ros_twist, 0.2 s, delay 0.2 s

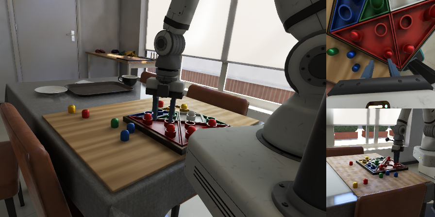R 373 184 88, 0 0 -100, -52 -86 0, 39. Camera -200 398 321, 89 -33 -32, -32 -94 9

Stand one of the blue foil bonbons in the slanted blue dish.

twist: {linear: {x: 0.028, y: 0.201, z: 0.001}, angular: {x: -0.01, y: 0.01, z: -0.14}}
gripper: {position: 0.039}
